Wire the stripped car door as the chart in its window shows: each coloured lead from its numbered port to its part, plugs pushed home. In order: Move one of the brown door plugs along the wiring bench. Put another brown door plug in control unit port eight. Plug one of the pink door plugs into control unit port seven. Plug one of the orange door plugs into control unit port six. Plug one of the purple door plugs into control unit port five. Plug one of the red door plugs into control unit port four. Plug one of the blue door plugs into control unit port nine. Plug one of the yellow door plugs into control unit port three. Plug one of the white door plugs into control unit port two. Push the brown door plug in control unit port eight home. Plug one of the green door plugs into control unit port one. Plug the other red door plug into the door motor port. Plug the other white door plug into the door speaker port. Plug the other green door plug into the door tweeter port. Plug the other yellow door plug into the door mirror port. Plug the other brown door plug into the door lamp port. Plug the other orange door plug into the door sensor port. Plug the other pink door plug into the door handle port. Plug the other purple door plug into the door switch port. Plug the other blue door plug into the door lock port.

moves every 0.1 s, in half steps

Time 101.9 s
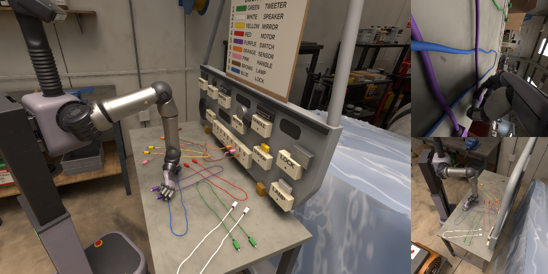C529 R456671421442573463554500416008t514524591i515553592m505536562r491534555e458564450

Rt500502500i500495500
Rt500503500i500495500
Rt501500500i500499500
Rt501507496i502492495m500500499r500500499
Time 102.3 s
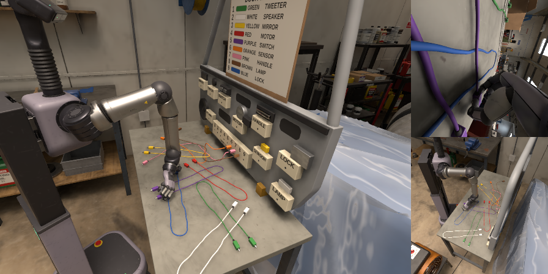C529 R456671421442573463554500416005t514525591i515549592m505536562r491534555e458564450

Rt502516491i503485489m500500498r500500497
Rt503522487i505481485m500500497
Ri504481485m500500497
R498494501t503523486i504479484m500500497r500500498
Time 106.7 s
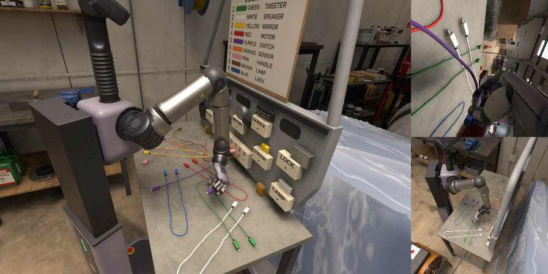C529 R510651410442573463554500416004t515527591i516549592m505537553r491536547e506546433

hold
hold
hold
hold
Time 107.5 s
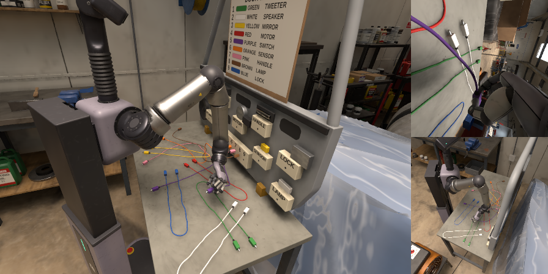C529 R510651411443573462557501418004t515527591i516549592m505537553r491536547e506546433

R498474532503470503500
R498468540503462503500
R497466542505460503500
R499466544505458503500e465468509
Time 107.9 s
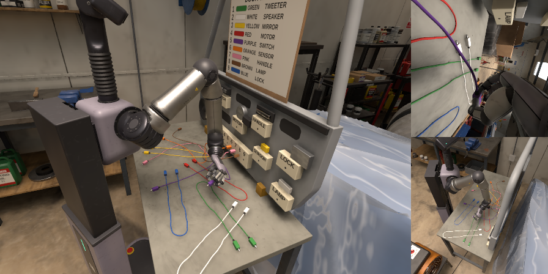C529 R510646417451573452573504432004t515527591i516549592m505537553r491536547e500541436

R499466542503458505500
R499466542503458505500
R499466542503458505500
R497466542503460505500
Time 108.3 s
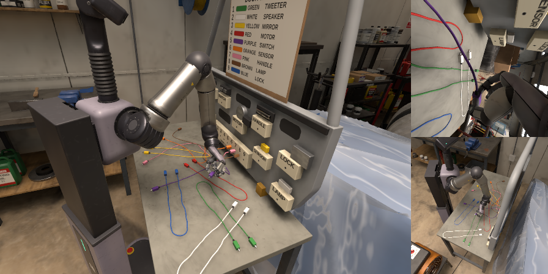C529 R511640424462573443587508452004t515527591i516549592m505537553r491536547e494536437

R499466542502460506500
R499466542502460506500e471474493
R499466542502458506500e473474491
R497468544502456506500e472474489
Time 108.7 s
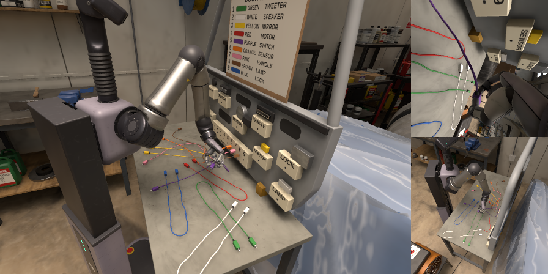C529 R511635431474572436596511474004t515527591i516549592m505537553r491536547e489531436

R498472546502454506500e473478493
R496478547502454506500e476482496
R498486546502454506500e479488499
R497492544500456506500e484492502
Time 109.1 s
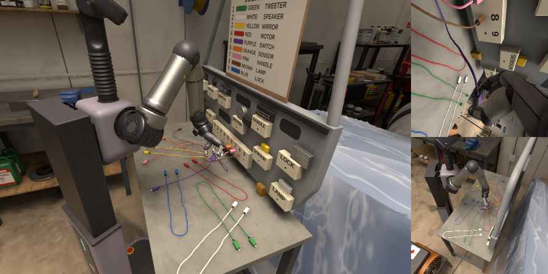C529 R512632438489572432599515500004t515527591i516549592m505537553r491536547e485528436

R499496542500456506500
R499498542500458506500
R498500540500458506500
R498500540500458506500
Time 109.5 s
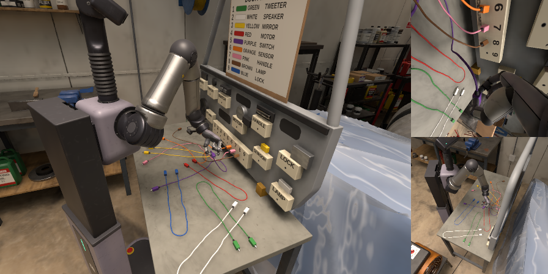C529 R512631445504572430595519524004t515527591i516549592m505537553r491536547e482527436

R496500540499458504500
R496498540497458505500
R498498540497460505500e496498501
R498498540497460505500e501498498
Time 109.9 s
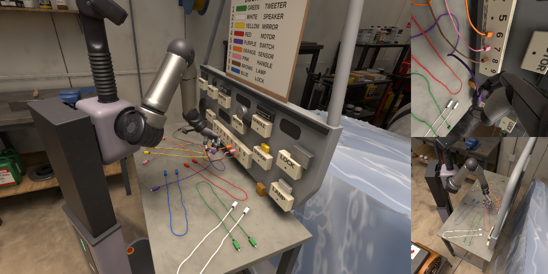C529 R513631452518571432586522546004t514527591i516549592m505537553r491536547e480526437

R498500540497460505500
R498500538497458505500
R498500538497458505500
R498498538497458505500
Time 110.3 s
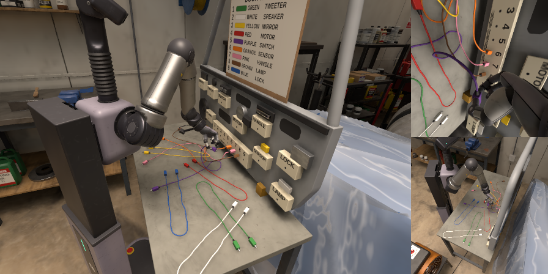C529 R513631458532570437572525565004t514527591i516549592m505537553r491536547e480526437

R498498540497458505500
R498500540495458503500
R500500539495456503500
R499504542495454503500
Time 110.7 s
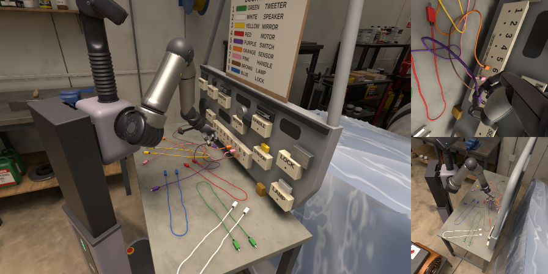C529 R514632465545570444553529580004t514527591i516549592m505537553r491536547e480526437

R499508544495452503500e511506501
R499514542495454503500e516512504
R500518539494456502500
R500520537494458502500
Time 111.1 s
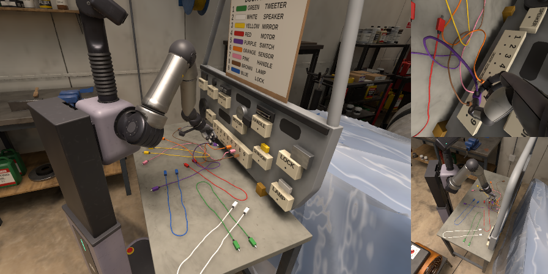C529 R514634472558569456530533590004t514527591i516549592m505537553r491536547e481527438

R500518537494458502500
R500518537494458502500
R500518537496458501500
R500518537496458499500
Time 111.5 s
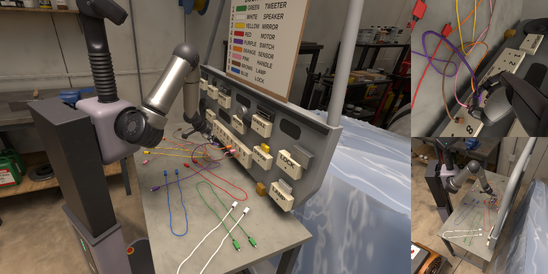C529 R515637479566568469507536593004t514527591i516549592m505537553r491536547e484530439

R499520535494458500500
R499520535494458500500
R501520537494460500500
R501518537496460499500
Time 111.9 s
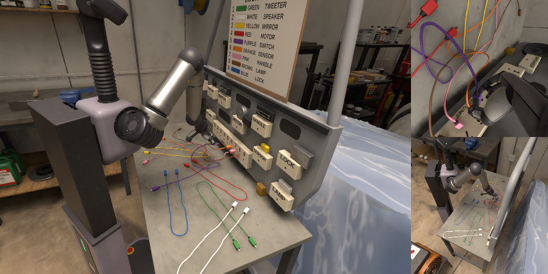C529 R515641486572567483485539591004t514527591i516549592m505537553r491536547e488533441

R506518538496460499500
R516520535496464499500
R528520534496472499500
R541520531498484499500
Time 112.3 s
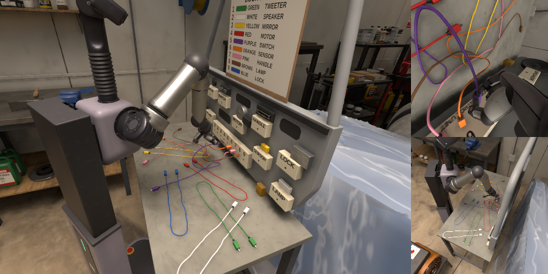C529 R519644492575566495468542585004t514527591i516549592m505537553r491536547e492537441

R546516527
R541512522
R531508515
R517504510
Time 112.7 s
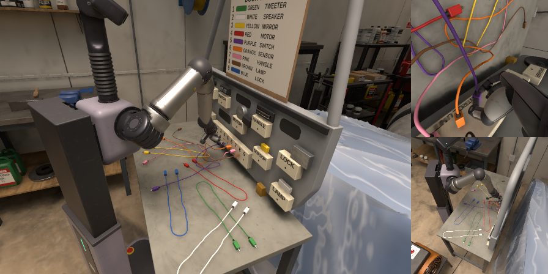C529 R525647496575566496467542584004t514527591i516549592m505537553r491536547e495541443

R507500504
hold
hold
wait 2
R501500502500498500500
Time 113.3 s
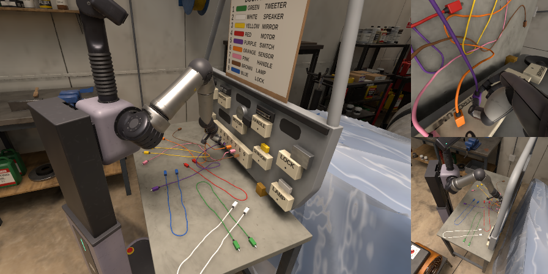C529 R526647496575566497467542585004t514527591i516549592m505537553r491536547e496542443

R503500503
R505500505
R506498507500498500500
R508498506
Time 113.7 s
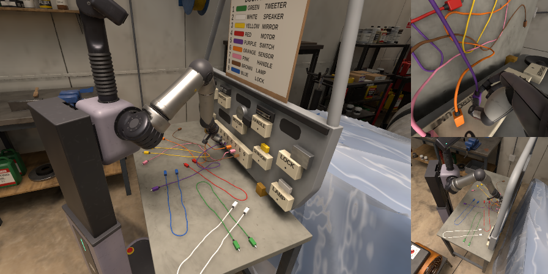C529 R527647497575566497466542584004t514527591i516549592m505537553r491536547e496542443

R507498504
R507498502
R505498503500500500500
hold
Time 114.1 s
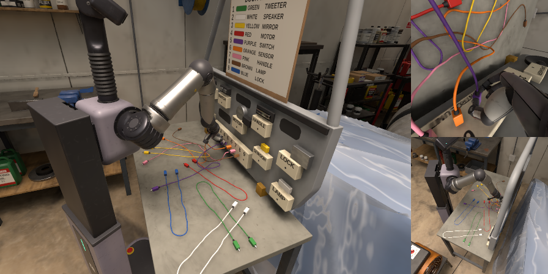C529 R528647497575566498465542584004t514527591i516549592m505537553r491536547e496543443

hold
hold
R509498502
R514498505
R520500505
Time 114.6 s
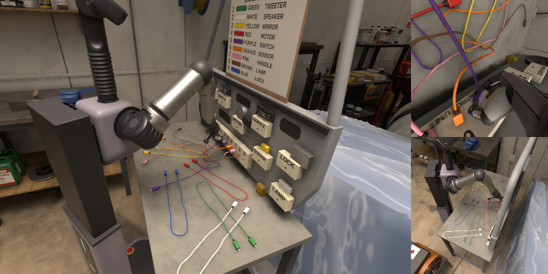C529 R528647497575567498465542584004t515527591i516549592m505537553r491536547e496543443

R522500506
R526500505
R529500507
Re509506496
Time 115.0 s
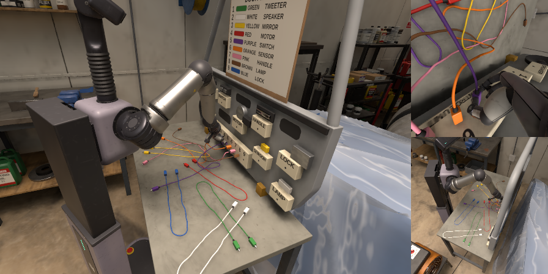C529 R530647498575567498465542584004t517527590i516549592m505537553r491536547e497543443

R524502504
hold
hold
hold
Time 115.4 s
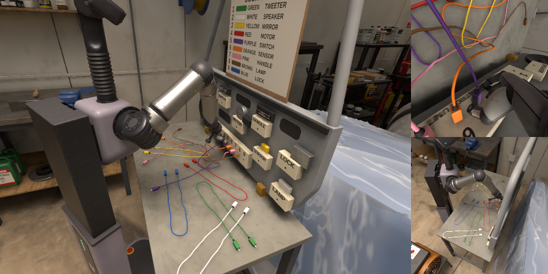C529 R531647498575567498465542584004t517527590i516549592m505537553r491536547e498544443

R506500500t500512494i502488493
R498498501t500501500i500499500
R492492502t500498500i500501500
R484484502t500497500i500503500
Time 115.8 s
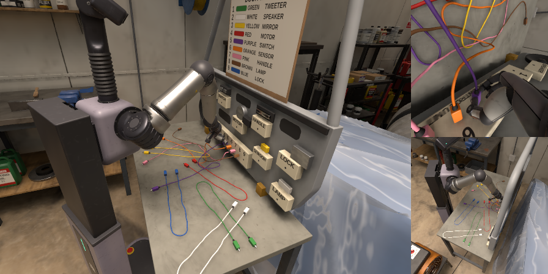C529 R530646498575566498465542584006t517525591i515550592m505537553r491536547e497543442

R467468499t500496500i500504500
R448456493t499493500i499509499m500499502r500499502
R434450484t498495500m500500505r500499504
R430452479t498498500i499505500m500499506r500498505
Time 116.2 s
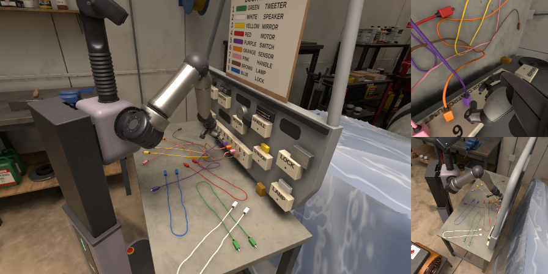C529 R522640497575566498465542584016t515519590i515558591m505537556r491535550e492537442

R441464478m500500505r500499505
R456474483m500500504r500499504
R475486490m500500503
R488494495
